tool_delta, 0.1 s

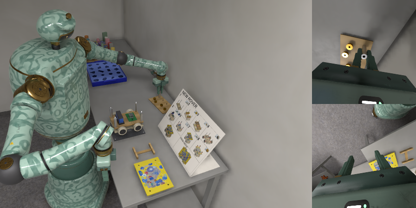R -156 786 589, 1 100 0, -13 0 99, 62. L 86 950 1439, 1 100 -1, 85 0 53, 15. Base. Camera 1008, 4 59 80, 100 -6 0

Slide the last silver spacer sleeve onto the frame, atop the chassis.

R500500500 L500500493500500500485 B500500500
